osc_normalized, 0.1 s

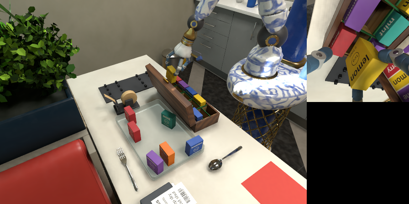R 358 -272 143, 28 -17 -94, 96 -2 29, 73, tips 0 -50 146, 36 20 146, -37 20 146. Base. Camera 884 426 674, -36 -66 -66, -86 51 -4

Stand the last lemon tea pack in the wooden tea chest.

[-0.001, 0.000, -0.030, 0.000, 0.000, 0.000, 0.19, 0.000, 0.000, 0.000, 0.000, 0.000, 0.000, 0.000, 0.000, 0.000, 0.000, 0.000, 0.000]
